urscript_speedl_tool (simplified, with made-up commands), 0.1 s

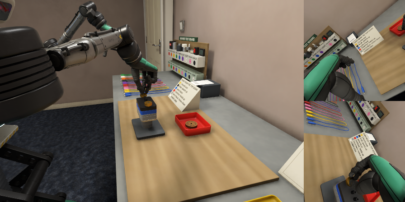R -41 208 607, 1 100 0, 57 0 82, 3, tips 14 40 124, 23 58 126, 6 58 125, -10 40 66, -22 39 59. L -172 98 845, 0 100 0, -98 0 -22, 96, tips 15 12 123, 21 -106 124, 4 -106 125, -12 -107 122, -28 -104 102. Camera 1165, -1 39 92, 100 3 0

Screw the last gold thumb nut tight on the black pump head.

right: speedl(in_tool([0.001, 0.000, 0.000, 0.00, -0.01, 2.06]), a=5)
right: rq_move(217)
right: set_thumb([0.000, 0.000, 0.000])
right: set_index([0.000, 0.000, 0.000])
right: set_middle([0.000, 0.000, 0.000])
right: set_ring([0.000, 0.000, 0.000])
right: set_little([0.000, 0.000, 0.000])
left: speedl(in_tool([0.000, 0.000, 0.000, 0.00, 0.00, 0.00]), a=5)
left: rq_move(0)
left: set_thumb([0.000, 0.000, 0.000])
left: set_index([0.000, 0.000, 0.000])
left: set_middle([0.000, 0.000, 0.000])
left: set_ring([0.000, 0.000, 0.000])
left: set_little([0.000, 0.000, 0.000])
